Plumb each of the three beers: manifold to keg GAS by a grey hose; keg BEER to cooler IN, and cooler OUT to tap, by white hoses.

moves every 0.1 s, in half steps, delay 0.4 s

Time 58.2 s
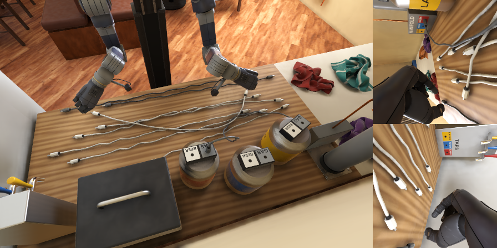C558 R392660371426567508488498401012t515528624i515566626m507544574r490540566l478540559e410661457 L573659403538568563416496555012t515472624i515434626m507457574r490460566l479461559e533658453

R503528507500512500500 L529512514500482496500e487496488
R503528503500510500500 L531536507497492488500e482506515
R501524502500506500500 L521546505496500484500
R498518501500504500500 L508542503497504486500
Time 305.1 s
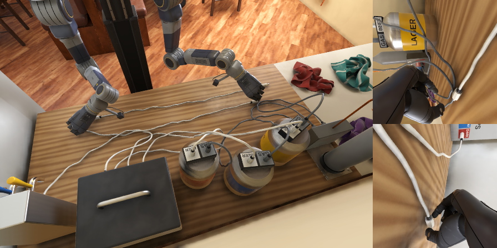C558 R380680356428567520472498404011t515528624i515565625m506543574r490540566l479539559e379662432 L585669394572567519472502596011t516472624i515435625m506456574r490460566l478461559e486662451

R498504501502502499500t501505499i501492498
Rt502517494i503481492m500500497r500500498l500500498
Rt504527488i506471486r500500497
Rt504529487i506469484m500500497r500500497l501500497
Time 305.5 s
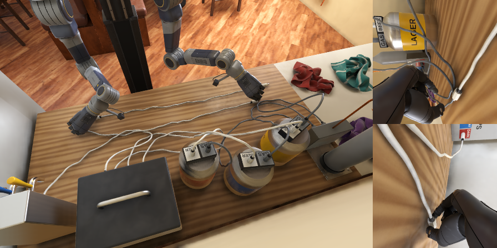C558 R380681356428567520472498404006t514532624i515561626m506543574r490540566l479539559e379662432 L585669394572567519472502596011t516472624i515435625m506456574r490460566l478461559e486662451

R500502504m500500497r500500497
Rm500500497r500500497l501501498
R497500503502498499500m500500497r500500497l501501498 L496498500
R496492500500494500500m500500497r500500497l500500498 L491498499
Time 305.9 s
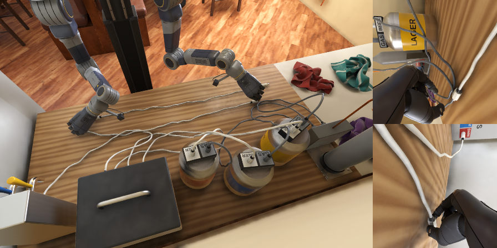C558 R380681355428567520471498404003t515534624i515560626m506544572r490540564l478539558e379662431 L585669394572567519472502596011t516472624i515435625m506456574r490460566l478461559e486662451

R493486498500488500500i506469485m500500497l500500498 L484498498
R492482497500482500500t503521492i504475489m500500497r500501497l500500498 L481498497
R491480495500476500500t502513496i503483494m500500497l500501498 L479498495
R488480492500472500500t502512496i503484494m500500497 L476498494
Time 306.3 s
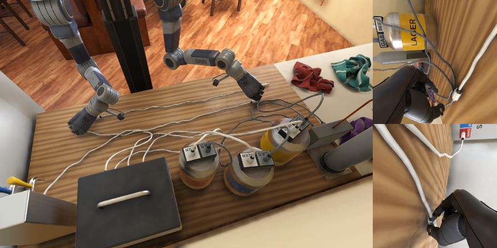C558 R380681355428567520472498404002t515534624i516560626m506544568r490540561l479540555e379662432 L585669394572567519472502596011t516472624i515435625m506456574r490460566l478461559e486663451

R483480483500470500500m500501498r500501499l500501499 L474498493
R475482473500472500500l500501499 L474498493
R468486467500476500500t501515495i502484494r499501499 L478500494
R466488462499480498500t502519494i503481493r499502499 L481500495
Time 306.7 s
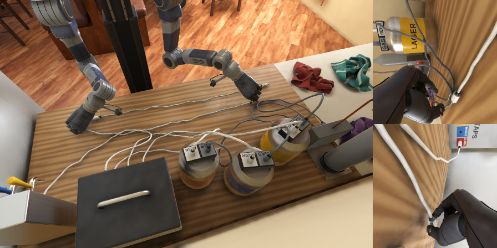C558 R378677354426567511485499401003t515534624i516559626m507544565r490541557l479540552e378662437 L582669393572567519472502596011t516472624i515435625m506456574r490460566l478461559e484663453

R466490464497486499500t502522492i503478491 L483498496
R470494469498492501500t503525491i504475489 L487498499
R478498476500496500500t504527489i503472487 L491500499
R487500484t504520493i502479491 L493500498
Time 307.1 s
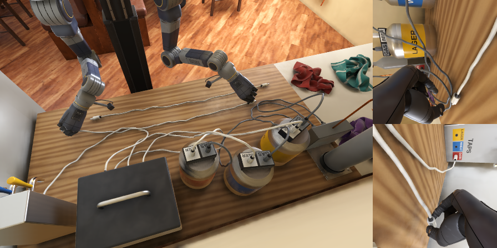C558 R373674348426567496505499400004t515533624i516559626m507545563r490542556l478542551e379660444 L576669391572567519472502596011t516472624i515435625m506456574r490460566l478461559e482663455

R493500492t503514496i502486495
L496498501
hold
hold
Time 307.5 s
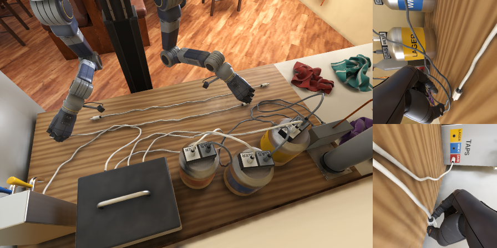C558 R367672340426567490513499401003t514533624i516559626m507545563r490543556l478542551e380661442 L574669390572567519472502596011t516472624i515435625m506456574r490460566l478461559e482663456

hold
L499512498500498500500
R498500501 L497528499
L496536500502498499500
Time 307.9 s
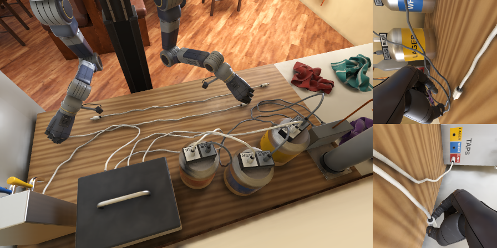C558 R366672339426567490513499401004t515532624i516559626m507545563r490543556l478542551e380661441 L573669390572567519472502596011t516472624i515435625m506456574r490460566l478461559e481663457

L497538499
L498534501
L499528503t499497500i500503500
L499520503i500504500
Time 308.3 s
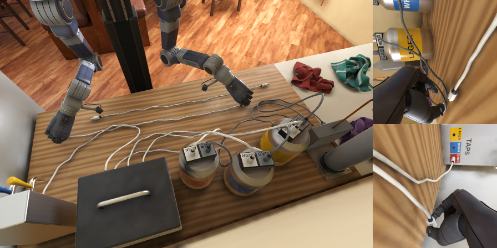C558 R366673339426567490513499401004t515532624i516559626m507545563r490543556l478542551e380661441 L573674390571567521471501596011t516472624i515435625m506456574r490460566l478461559e480663458

L501512502t500497500i500504500
L500504500t500497500i500504500
Li501505500
Lt501496500i501505500
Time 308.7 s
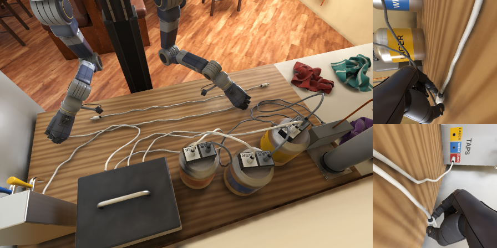C558 R366673339426567490513499401004t515532624i516559626m507545563r490543556l478542551e380661441 L572680390571567521471501596009t515471624i515436625m506456574r490460566l478461559e479662459

Lt501495499i501506498
Lt502484495i503517494m500500498r500500498l501499498
Lt503473489i505526487m500500497r500500497
R502498499 L499500503t504471487i506529485m500500497r500500497l501499497
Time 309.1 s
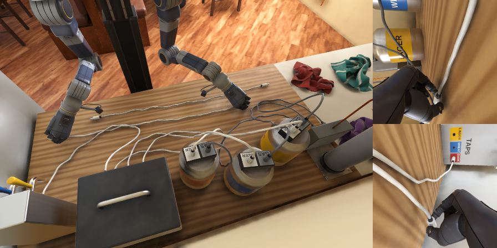C558 R366673339426567490513499401004t515532624i516559626m507545563r490543556l478542551e380661441 L572681389572567521471502596006t514469624i515439626m506456574r490460566l478461559e479662459

R509492490501496502500 L492486501t504471487i506530485m500500497r500500497
R517484478501490502500 L484464498500502500500i506529486m500500497r500500497l500500498
R525468464503480503500 L477438490502514499500t502478492i504522491m500500497r500500497l500500498
R531452453504472505500 L467420483506524498500t502487496i503515495m500500497r500500497l500500498
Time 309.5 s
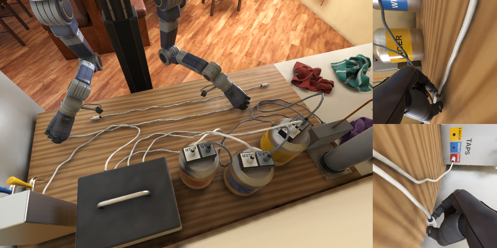C558 R366673339426567490513499401004t515532624i516559626m507545563r490543556l478542551e380661441 L572681389572567521471502596003t515467624i516441625m506456572r490460564l479460557e479662459

R534440446505466507500 L458412476506528498500i502514495m500500497l500499498
R534438444505464507500t503518494i503483494 L453410469506530500500m500500497r500499497l500499498
R533444446506464509500t503522492i503480492 L451410463506528500500t501484494i502517493m500500497l500499498
R529454448506462509500t503524490i504478490 L448412460506526498500t502480493i504520492m500500497l500499498
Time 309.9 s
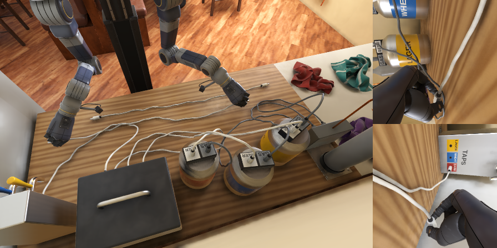C558 R371667332426565483524501403004t515532624i516559626m507545563r490543556l478542551e380662435 L569671388573566517477500597003t515466624i516441625m507456568r490460560l479460555e479662459

R526468451505462507500t504527489i505475489 L445416457504526499500t502478491i504523490m500499498r499499499
R525478454505464507500t505529487i506472486 L440420457504524500500t502485495i502515494m500499498
R524488456506464509500t505530486i504471485 L434426457504524500500t502487496i499514495r499499499
R521496460506464509500e486492465 L427432458504524499500t504488497r500498499
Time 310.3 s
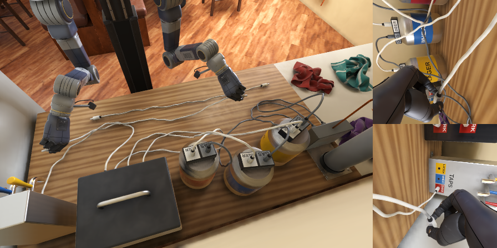C558 R379655319429562466549507413004t514533624i516559626m507545563r490543556l478542551e381662420 L558651379576565503499496600003t515467624i516441625m507456564r491459557l478459552e485663453

R518502463505464507500t505530487 L422442455504524499500
R515504466505462507500 L416450456504524499500t503486496
R514506469506462509500 L412460455504524499500
R511510472506464509500 L408468457504524500500
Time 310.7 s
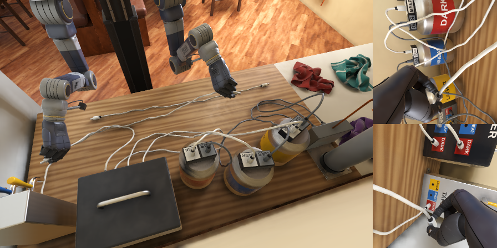C558 R385651308438560450570515430003t514533624i516558625m507545563r490543556l478542551e381661409 L545635369576564491518492598004t514467624i516441625m507455562r490458556l478458551e494660439

R509510475506464509500 L406476457504524500500
R508508477504464509500 L404480458502524499500
R505508479504464509500 L402488459502524499500
R503508481506462509500t505527489i505474488 L402492459502524499500
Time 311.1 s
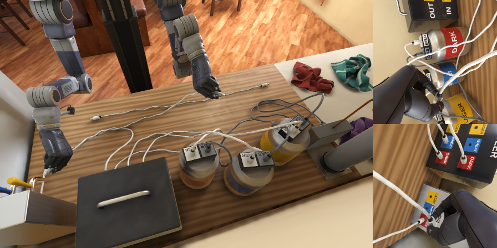C558 R389652299450559436586522454003t514533624i516558625m507545563r490543556l478542551e378659403 L526624358575563479536489593004t516468624i516441625m507455562r490457556l478458551e498655426

R502508482506462509500t505529488i505472487 L401498457502524499500
R502508484506464509500t504522492i504479492 L401502457502524499500
R501506487506464509500t503518493i503482493 L404506458502526499500
R499504487506466509500t502513496i500485495 L406510457503526501500t501484495i503515495m500500501
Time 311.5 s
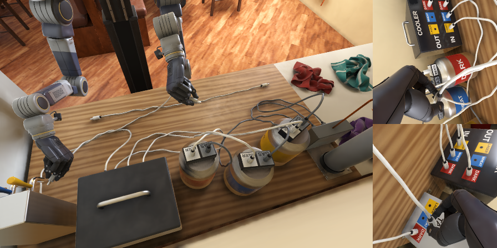C558 R391655294465558426593530480003t514533624i516558626m507545563r490543556l478542551e375657397 L504621347570563467552486584004t516468624i516441625m507455562r490457556l478458551e495651416

R499504487505470507500t503513496i499484494 L406512457503526501500t501481493i503518493
R499506487502476506500i502485495 L406516457502528499500t502478492i504521491
R500506485502482506500 L409520454502528499500t503476490i504524489
R502506484501486504500 L413526453502530499500t504473489i503527487
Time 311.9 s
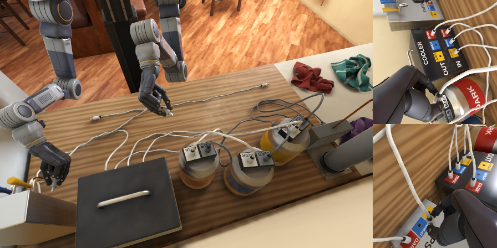C558 R392657290483560422593536508003t515534624i518560626m507545563r490543556l478542551e371653391 L482622337563563456567484573004t516468624i516441625m507455562r490457556l478458551e490647410

R502506488501492502500 L416530451502532499500t507471488i501529485
R502504493 L422532449502534499500
R503500497t499514496 L439530453502534499500t509471487
L461528460502530499500t510470487i505528486
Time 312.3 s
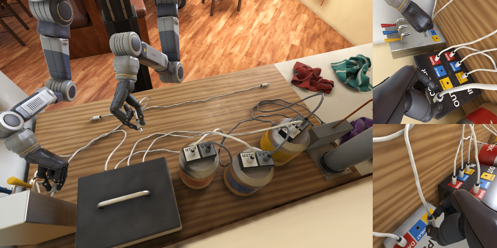C558 R392658286494561421588540524004t517533624i516560626m507545563r490543556l478542551e369649385 L461626326554564446580481557002t512466623i520442626m507455563r490457556l478458551e485644406

L481522462501524502500
L498520467501518502500
L507516474
L508510482498504501500
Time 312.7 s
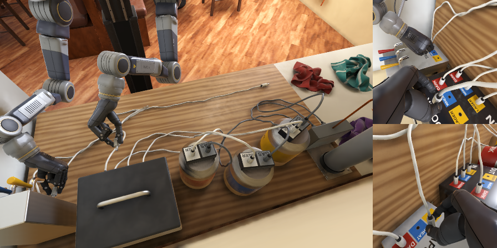C558 R393659284495561421588540526004t517533624i516560626m507545563r490543556l478542551e369648383 L444633314540565436591479535003t512466624i516442625m507455563r490457556l478458551e482641402

L506504493t504473489i504525489
L504500500t503481493i503517493m500500499
Lt502486496i502512496
Li501513495
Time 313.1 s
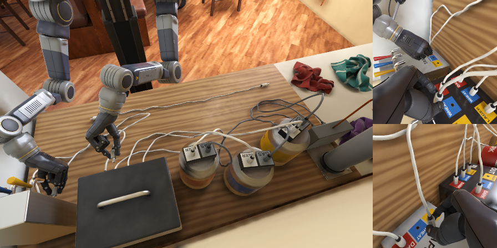C558 R393659284495561421588540526004t516533624i516560626m507545563r490543556l478542551e369648383 L443638306532566432595479525003t517467624i516442625m507455563r490457556l478458551e483639400

R501498502
Lm500500501
Rt499513495i503484494
R503496503 L501498504
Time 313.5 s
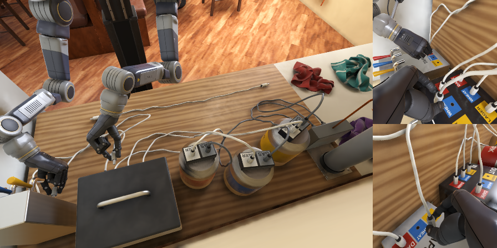C558 R393659284495561421588540526004t516533624i516560626m507545563r490543556l478542551e369648383 L443638306532565432595479525004t517468624i517441626m507455562r490457556l478458551e483639400

hold
hold
L503500503
hold
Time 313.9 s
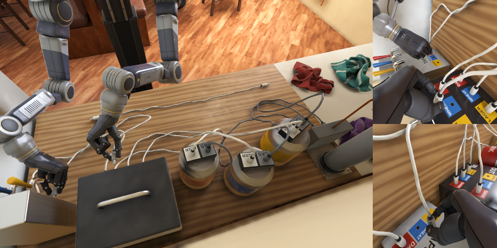C558 R393659284495561421588540526004t516533624i516559626m507545563r490543556l478542551e369648383 L443638306532565432595479525004t517468625i516441625m507455563r490457556l478458551e483639400

L501498504t501485495
hold
hold
hold
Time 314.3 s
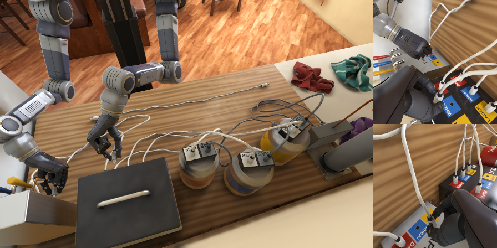C558 R393659284495561421588540526004t515533624i517559626m507545563r490543556l478542551e369648383 L444638306532565432595479525004t517468625i516441625m507455563r490457556l478458551e483639401

hold
hold
R496504501503502501500 L504504505503498501500
R492512501507502502500 L507512506507498502500
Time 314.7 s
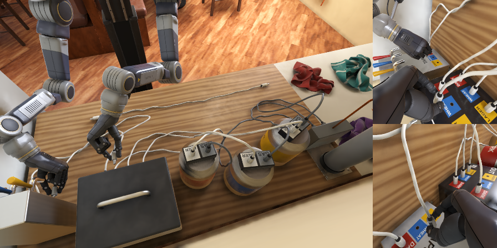C558 R393659284495561421588540526004t515533624i517559626m507545563r490543556l478542551e369648383 L443638306532565432595479525004t516468624i516441625m507455563r490457556l478458551e483639401

R488520498510502503500 L512522504510500503500
R486526492512504504500 L513528501512500504500
R487528490510504505500 L514532499510500503500
R490526487505502502500 L513528495505500502500
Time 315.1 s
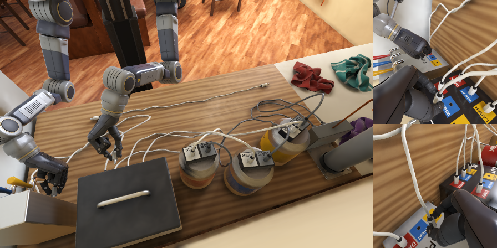C558 R392661284494563423588540526004t515533624i517559626m507545563r490543556l478542551e368647382 L444640307532567434595479525004t516468624i516441625m507455563r490457556l478458551e484639401

R497520486503500501500 L509522490503498501500
R503512486503500501500 L506512487
R506506487 L504504488502500499500t500485495
R505502491 L503502492
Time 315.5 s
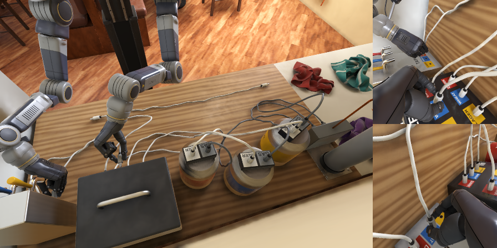C558 R389666282491568427587540527004t515533624i517559626m507545563r490543556l478542551e368646380 L446646306531572438595479524004t516468624i516441625m507455563r490457556l478458551e484639401

L501500497
hold
hold
hold
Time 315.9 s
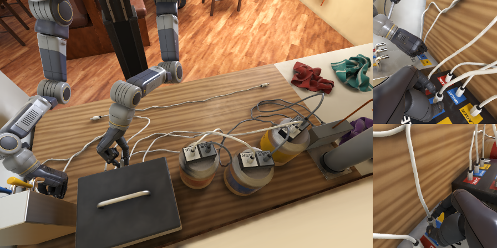C558 R389670278490569428587540528004t515533624i517559626m507545563r490543556l478542551e368644377 L448649303531573439595479524004t515467624i516441625m507455563r490457556l478458551e484639400

Rt501514496i501486495
hold
hold
hold
hold
